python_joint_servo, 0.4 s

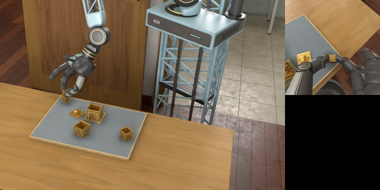R joints 51 54 33 135 29 -44 43, 589 -207 68, 49 -23 -84, -33 -94 6, 14, tips 0 -20 176, 30 95 176, 0 17 178, -30 96 176. Torso joints 614. Camera 1535 868 1005, -68 -48 -55, -62 78 7
arm.servo_j([0.893, 0.948, 0.578, 2.364, 0.499, -0.760, 0.744])
arm.gripper.move(0.014)
arm.move_thumb(0.000, -0.020, 0.176)
arm.move_index(0.030, 0.095, 0.176)
arm.move_middle(0.000, 0.017, 0.178)
arm.move_ring(-0.030, 0.096, 0.176)
torso.move(0.614)

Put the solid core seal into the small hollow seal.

arm.servo_j([0.906, 0.941, 0.585, 2.366, 0.494, -0.743, 0.748])
arm.gripper.move(0.019)
arm.move_thumb(0.000, -0.023, 0.176)
arm.move_index(0.030, 0.095, 0.177)
arm.move_middle(0.000, 0.021, 0.178)
